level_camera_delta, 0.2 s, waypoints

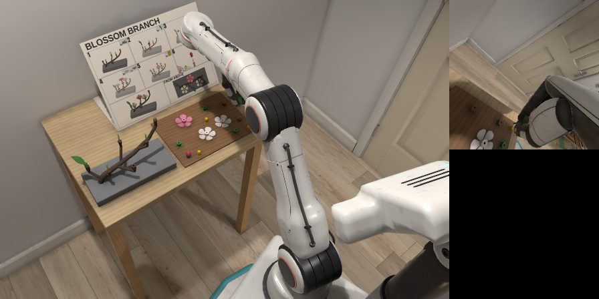R 94 893 911, 13 94 -33, 90 2 43, 0, tips 21 49 177, 23 75 179, 9 63 90, -14 59 80, -31 59 73. Base. Camera 997, 3 79 62, 100 -4 0

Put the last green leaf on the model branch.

R494442491503472512500t502509498i501491497m500500499r500502499l501500500 B500500500
